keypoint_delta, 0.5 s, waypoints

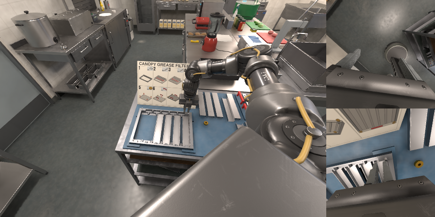R 151 624 546, 0 100 0, 99 0 -11, 14. L -600 374 -51, 0 100 0, 82 0 57, 110. Base. Head -35 48. Camera 699, 0 74 67, 100 0 0

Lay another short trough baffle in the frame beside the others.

R686500561 L500500500500500500500500500 B500500500
